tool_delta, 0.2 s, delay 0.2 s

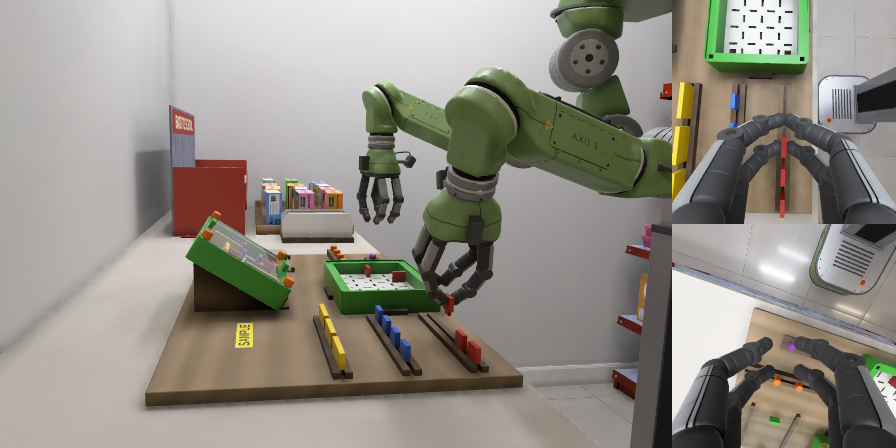R 99 162 1222, 0 100 0, 48 0 -88, 23, tips 18 -20 147, 18 19 146, -18 19 147, -18 -19 147. L 152 190 727, -7 91 41, 99 0 15, 0, tips 18 6 145, 18 -6 145, -18 -9 147, -18 10 147. Base. Camera 277, 0 15 99, 100 -2 0

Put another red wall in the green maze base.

R500500500500500500501t500500500i500500500m500501499r500499499 L572496523500500500500t500498499i500503499m500507497r500493498 B500500500
